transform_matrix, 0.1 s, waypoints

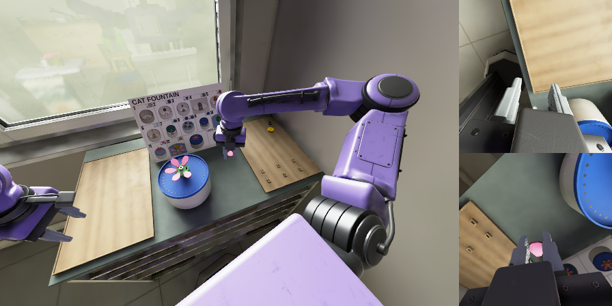R 422 -241 163, 1 2 -100, 60 80 2, 23. L 420 239 197, 0 0 -100, 83 -55 0, 44. Base. Head -32 50. Camera 115 -42 611, 54 -34 -77, -54 -84 0
right matrix: -0.799 0.601 0.008 0.422 0.601 0.799 0.022 -0.241 0.006 0.022 -1.000 0.163; gripper: 0.023
left matrix: 0.554 0.833 0.002 0.420 0.833 -0.554 0.003 0.239 0.003 0.000 -1.000 0.197; gripper: 0.044
base: 0.000 0.000 0.000
head: -0.567 0.874

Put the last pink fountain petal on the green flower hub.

right matrix: -0.973 0.232 0.009 0.437 0.232 0.972 0.025 -0.190 -0.002 0.027 -1.000 0.177; gripper: 0.000
left matrix: 0.548 0.837 0.000 0.420 0.837 -0.548 0.002 0.240 0.002 -0.001 -1.000 0.197
head: -0.566 0.874
